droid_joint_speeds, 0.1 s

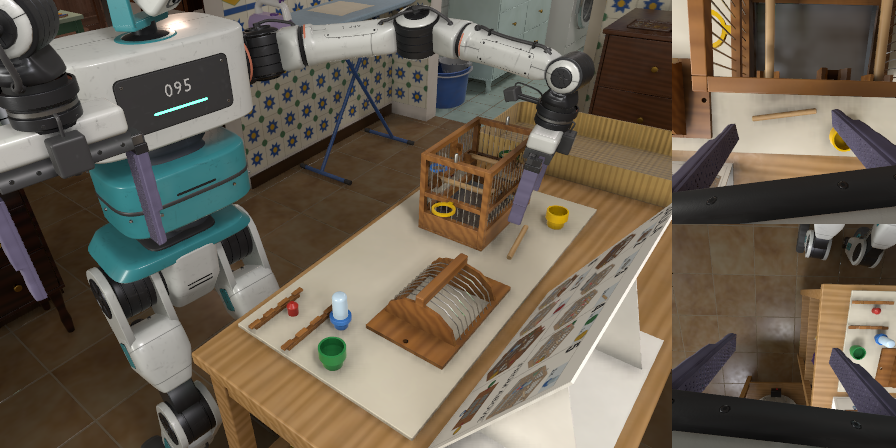R joints 121 51 -92 99 114 -108 52, 420 -259 320, 0 0 -100, 0 100 0, 128. L joints 100 47 -113 45 108 -91 13, 535 485 114, -14 -4 -99, -30 95 1, 128. Torso joints 346. Base. Camera 968 -373 670, -64 54 -55, 67 74 -5

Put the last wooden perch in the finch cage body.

[0.00, 0.00, 0.00, 0.01, 0.00, 0.00, 0.01, 0.00, -0.31, -0.01, 0.07, -0.04, -0.02, 0.25, -0.03, 0.00, 0.002, 0.000, 0.000, 0.00]
